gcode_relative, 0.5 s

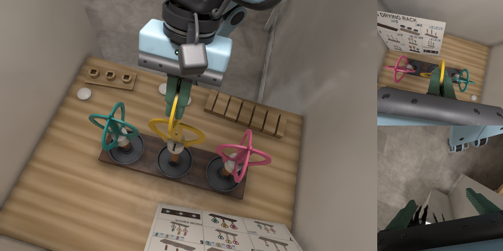R 255 -337 399, 0 0 -100, 0 100 0, 110. L 414 675 496, 27 31 -91, 76 -65 1, 5. Base. Camera 489 826 834, -22 -32 -92, -90 43 7

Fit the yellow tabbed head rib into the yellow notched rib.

T2 G91 G1 X0.3 Y1.7 Z-24.4 A0.0 B0.0 C0.0 S0.0
